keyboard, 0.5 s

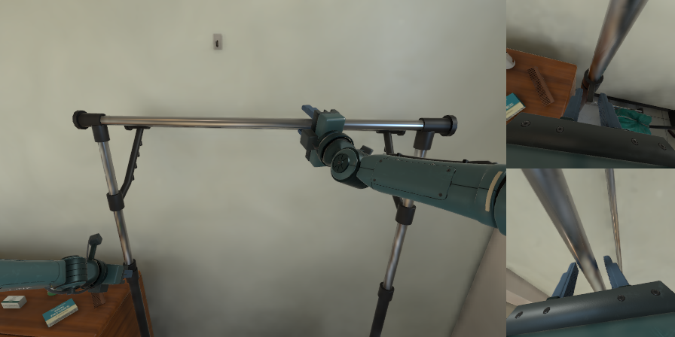R 125 107 601, -23 -23 95, -5 97 22, 48. L -393 563 591, 8 69 72, 100 -2 -9, 30. Camera 1462, 0 36 93, 100 0 0

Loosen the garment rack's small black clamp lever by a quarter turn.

R> w2 x40 L> d1 w1 x30
